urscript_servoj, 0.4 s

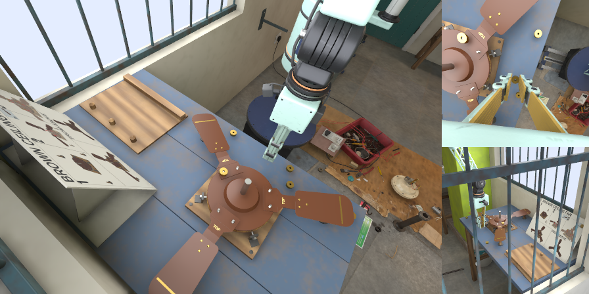R joints -11 49 105 0 25 -88, 781 145 76, 0 0 -100, -99 -14 -1, 21. Torso joints 158. Camera 1220 199 610, -53 -27 -81, -59 80 12
servoj([-0.1897, 0.8550, 1.8387, 0.0075, 0.4430, -1.5311])
rq_move(224)
set_torso([0.158])

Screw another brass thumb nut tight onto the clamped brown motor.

servoj([-0.1587, 0.8556, 1.7347, -0.0028, 0.5487, -2.1251])
rq_move(255)
